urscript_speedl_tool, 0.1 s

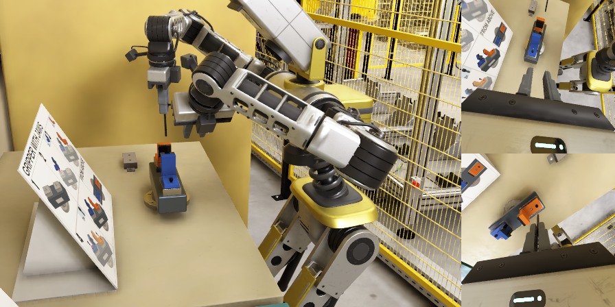R -163 378 1309, 2 99 13, 13 -13 98, 4. L -65 339 1011, -20 71 67, 96 0 29, 22. Base. Camera 611, 1 36 93, 100 -3 0

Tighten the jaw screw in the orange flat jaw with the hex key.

speedl(in_tool([0.016, 0.039, 0.060, 0.34, 0.13, -1.56]), a=5) # right
rq_move(255) # right
speedl(in_tool([0.000, 0.000, 0.000, 0.00, 0.00, 0.00]), a=5) # left
rq_move(205) # left
set_base([0.000, 0.000, 0.00])
